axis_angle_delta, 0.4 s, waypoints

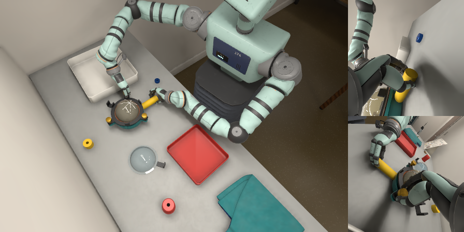R 500 -317 88, -1 -1 -100, 29 96 -1, 22, tips 15 21 104, 19 56 106, 3 56 105. L 406 -215 20, 36 -38 -85, 17 92 -35, 25, tips 12 -19 104, 18 -57 105, 3 -58 105. Base. Camera 810 274 979, -36 -32 -88, -67 74 1

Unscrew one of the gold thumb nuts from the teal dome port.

right position: 0.0 0.1 0.0; rotation: 0.00 0.00 -1.00 46.1; gripper: 3.3; thumb: -0.1 -0.5 0.0; index: 0.0 0.7 0.0; middle: 0.0 0.5 0.0
left position: 0.0 0.1 0.1; rotation: -0.42 -0.90 0.03 0.6; gripper: 1.1; thumb: 0.8 -5.2 -3.7; index: -0.1 3.8 -2.3; middle: 0.1 2.1 -1.0
base: 0.0 0.0 0.0
